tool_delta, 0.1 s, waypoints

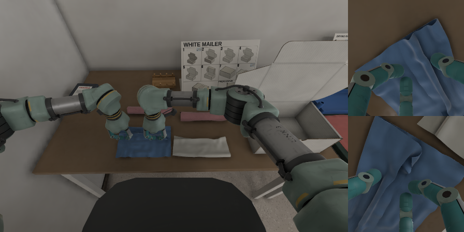R -77 582 367, 0 100 2, -1 2 -100, 30, tips 0 -45 147, 10 6 147, -10 6 146. L -221 581 368, 0 100 2, 1 -2 100, 30, tips 0 45 147, 10 -6 147, -11 -6 146. Base. Head 0 50. Camera 624, 0 77 64, 100 0 0

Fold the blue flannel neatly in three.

R508530501498500500499t500500500i501500499m500500500 L494471500500500500499t500500500i500499500m500500500 B500501500 E498500
